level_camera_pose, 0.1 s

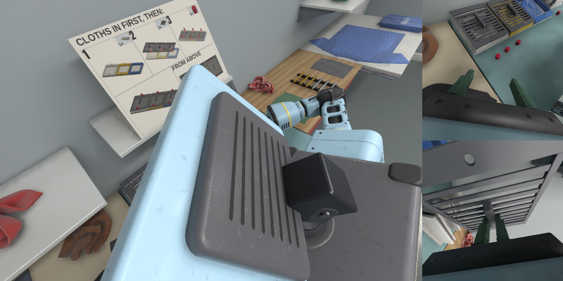R 50 631 772, -43 9 90, -35 -93 -7, 13. L -269 667 133, -1 75 66, 100 -1 2, 79. Base. Camera 821, -7 76 65, 100 9 0
R512658443457509590465407493013 L433667283499575566600499502079 B500500500

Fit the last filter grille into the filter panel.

R512657438452514586455411490007
